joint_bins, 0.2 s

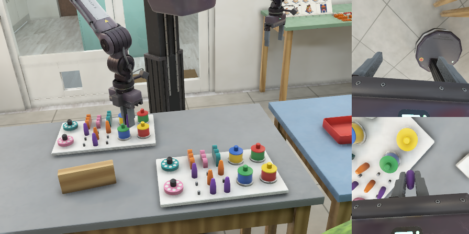R joints 77 105 -110 106 -57 -5 -6, 252 -523 103, 0 0 -100, 100 8 0, 17. L joints -7 104 -21 134 -60 -8 130, 282 349 173, 0 0 -100, 0 -100 0, 110. Torso joints 816. Base. Camera 1132 -1156 686, -63 61 -47, 72 69 -5

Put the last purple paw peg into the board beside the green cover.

124 145 126 120 134 137 104 0 130 130 128 129 128 131 129 255 125 128 128 128
